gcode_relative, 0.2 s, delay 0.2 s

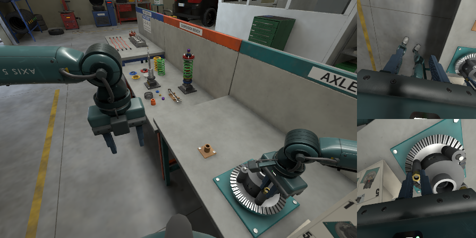R 349 -275 140, 0 0 -100, 97 26 0, 16. L 386 133 310, 0 0 -100, 36 -93 0, 58. Base. Camera 114 1 622, 77 0 -64, 0 -100 0

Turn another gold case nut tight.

T1 G91 G1 X1.0 Y0.0 Z0.0 A0.0 B0.0 C-0.3 S26.2
